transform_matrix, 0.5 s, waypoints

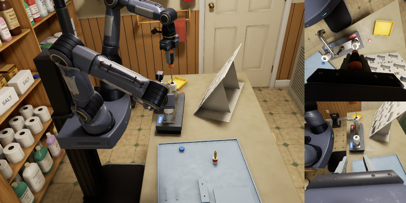R 391 -250 284, -1 71 -71, 100 1 0, 48. L 412 145 294, 0 0 -100, 53 85 0, 29. Base. Camera 488 -1055 867, -13 81 -57, 99 10 -10
right matrix: -0.001 1.000 -0.007 0.391 0.709 0.006 0.706 -0.250 0.706 -0.004 -0.709 0.284; gripper: 0.048
left matrix: -0.846 0.533 0.000 0.412 0.533 0.846 0.003 0.145 0.002 0.002 -1.000 0.294; gripper: 0.029
base: 0.000 0.000 0.000

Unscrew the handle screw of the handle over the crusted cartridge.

right matrix: -0.001 1.000 -0.007 0.391 0.708 0.006 0.706 -0.250 0.706 -0.004 -0.708 0.284
left matrix: -0.805 -0.593 0.003 0.411 -0.593 0.805 -0.002 0.144 -0.001 -0.004 -1.000 0.290; gripper: 0.000
